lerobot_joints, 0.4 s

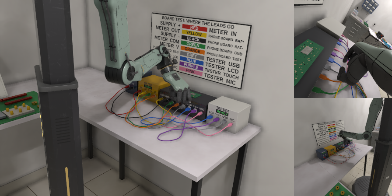R joints -39 3 94 -36 -104 104, 466 151 84, 6 4 -100, 33 -94 -2, 9, tips 22 36 128, 24 76 130, 8 52 90, -13 48 80. Torso joints 801. Base. Camera -195 -1003 643, 36 85 -38, 93 -38 3
{"j1.pos": -38.7, "j2.pos": 3.0, "j3.pos": 93.8, "j4.pos": -36.2, "j5.pos": -103.8, "j6.pos": 103.8, "grip.pos": 8, "thumb_x.pos": 22.3, "thumb_y.pos": 35.6, "thumb_z.pos": 128.4, "index_x.pos": 23.6, "index_y.pos": 75.9, "index_z.pos": 130.3, "middle_x.pos": 8.2, "middle_y.pos": 52.0, "middle_z.pos": 89.9, "ring_x.pos": -13.3, "ring_y.pos": 48.2, "ring_z.pos": 79.8, "t1.pos": 800.7, "forward.pos": 0.0, "left.pos": 0.0, "turn_left.pos": 0.0}

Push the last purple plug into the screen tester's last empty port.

{"j1.pos": -35.3, "j2.pos": 5.6, "j3.pos": 88.8, "j4.pos": -36.5, "j5.pos": -102.8, "j6.pos": 104.0, "grip.pos": 8, "thumb_x.pos": 22.3, "thumb_y.pos": 35.7, "thumb_z.pos": 128.2, "index_x.pos": 23.6, "index_y.pos": 76.4, "index_z.pos": 130.3, "middle_x.pos": 8.2, "middle_y.pos": 52.1, "middle_z.pos": 89.4, "ring_x.pos": -13.3, "ring_y.pos": 48.6, "ring_z.pos": 80.1, "t1.pos": 800.7, "forward.pos": 0.1, "left.pos": 0.0, "turn_left.pos": 0.0}
